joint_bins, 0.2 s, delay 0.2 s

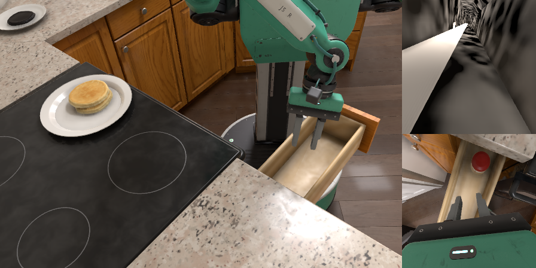R joints 139 3 -131 116 106 -55 104, 505 -27 154, 35 -17 -92, -20 -97 11, 32. L joints 129 34 -114 76 121 -97 37, 647 251 354, 0 0 -100, 0 -100 0, 110. Torso joints 501. Camera 1059 -183 788, -68 -10 -73, -4 99 -10

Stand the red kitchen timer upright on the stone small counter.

115 136 131 122 112 110 152 74 128 128 128 128 128 128 128 255 127
